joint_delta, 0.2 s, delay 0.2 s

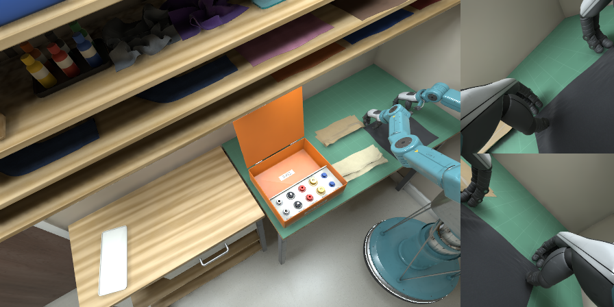R joints 38 11 -26 59 14 -51 15, 607 -194 16, 0 0 -100, 100 7 0, 24, tips 15 28 125, 21 70 126, 4 64 125. L joints 56 -8 -69 38 12 -53 65, 590 -5 16, 0 -1 -100, -100 -8 0, 22, tips 16 -29 124, 21 -69 127, 4 -63 126. Torso joints 366. Base. Camera 3 845 1178, 56 -8 -83, -38 -91 -16

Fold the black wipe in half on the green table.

R501498498489503500497482t500508500i500487499m500492500 L500494501488508501492483t500493500i500514499m500510500 B500500500
